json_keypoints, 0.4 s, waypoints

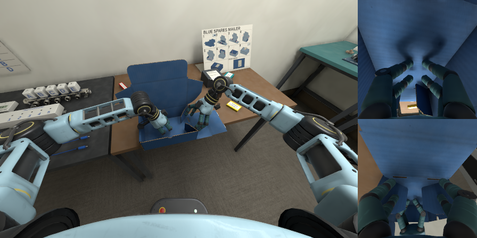R 495 -72 865, -17 47 -87, -94 -34 0, 84, tips 19 -50 131, 19 50 131, -19 50 131, -19 -49 131. L 473 65 846, 20 -30 -93, 90 42 6, 16, tips 19 16 131, 19 -16 131, -19 -17 131, -19 17 131. Base. Head 0 52. Camera 127 -1 1346, 62 0 -79, 0 -100 0
{"right": {"points": [514.6, -128.3, 969.4, 543.6, -54.4, 865.5, 445.9, -89.3, 865.2], "thumb": [19.0, -49.9, 130.8], "index": [18.6, 50.1, 130.9], "middle": [-18.6, 50.3, 131.1], "ring": [-18.6, -48.5, 131.0]}, "left": {"points": [448.4, 100.3, 957.5, 489.0, 72.4, 846.7, 456.9, 57.3, 844.4], "thumb": [18.8, 16.2, 130.9], "index": [18.6, -15.5, 130.7], "middle": [-18.6, -16.5, 131.3], "ring": [-18.6, 16.6, 131.2]}, "base": [0.0, 0.0, 0.000], "head": [0.002, 0.902]}

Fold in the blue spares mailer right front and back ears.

{"right": {"points": [498.2, -94.5, 968.2, 535.5, -23.6, 864.7, 434.1, -47.3, 864.4], "thumb": [19.0, -49.7, 130.8], "index": [18.6, 49.6, 130.6], "middle": [-18.6, 49.7, 130.9], "ring": [-18.6, -49.6, 131.6]}, "left": {"points": [447.8, 100.4, 948.8, 497.1, 77.0, 838.4, 446.9, 53.5, 834.9], "thumb": [18.8, 16.1, 131.2], "index": [18.6, -34.9, 135.7], "middle": [-18.6, -16.1, 131.2], "ring": [-18.6, 16.8, 131.6]}, "base": [-0.1, 0.1, 0.000]}
